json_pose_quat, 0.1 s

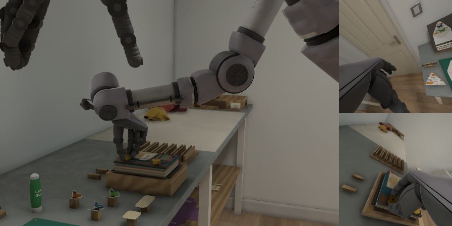R 417 -418 97, 0 0 -100, -70 -71 0, 16, tips 15 28 125, 22 60 126, 5 57 125, -12 43 56, -28 41 51. L 526 210 393, 0 -1 -100, -100 0 0, 96, tips 15 12 123, 26 -105 124, 5 -106 125, -16 -106 122, -40 -102 103. Base. Camera 515 620 407, -20 -96 -18, -98 20 1
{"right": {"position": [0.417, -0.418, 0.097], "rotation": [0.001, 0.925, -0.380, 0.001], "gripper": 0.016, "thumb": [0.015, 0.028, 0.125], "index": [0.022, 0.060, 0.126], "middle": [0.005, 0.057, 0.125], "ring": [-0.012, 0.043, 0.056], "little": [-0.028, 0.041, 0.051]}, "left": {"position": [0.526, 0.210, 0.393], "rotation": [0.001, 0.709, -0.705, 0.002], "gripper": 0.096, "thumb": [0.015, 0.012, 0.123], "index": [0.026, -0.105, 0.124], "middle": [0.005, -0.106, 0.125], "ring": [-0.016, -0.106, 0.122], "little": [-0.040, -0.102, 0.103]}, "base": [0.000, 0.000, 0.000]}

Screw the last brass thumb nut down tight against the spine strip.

{"right": {"position": [0.418, -0.419, 0.097], "rotation": [0.001, 0.928, -0.372, 0.001], "gripper": 0.001, "thumb": [0.017, 0.040, 0.122], "index": [0.021, 0.053, 0.124], "middle": [0.005, 0.053, 0.123]}, "left": {"position": [0.527, 0.210, 0.393]}}
